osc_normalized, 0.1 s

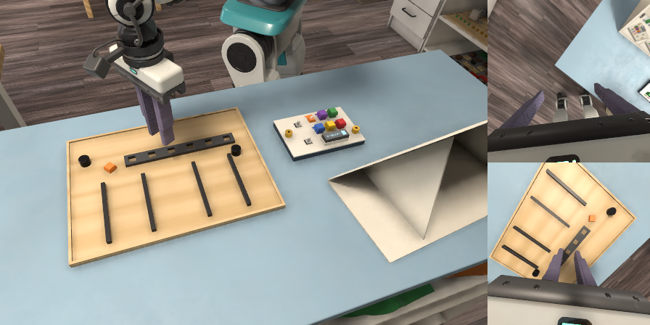R 12 -661 78, 0 1 -100, -95 30 0, 28. L 441 0 234, 0 0 -100, 0 -100 0, 128. Base. Camera 342 -1037 552, -25 60 -76, 91 41 3

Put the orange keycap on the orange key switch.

[-0.103, -0.098, -0.012, 0.000, -0.001, 0.050, 0.56, 0.000, 0.000, 0.000, 0.000, 0.000, 0.000, -1.00, 0.000, 0.000, 0.000]
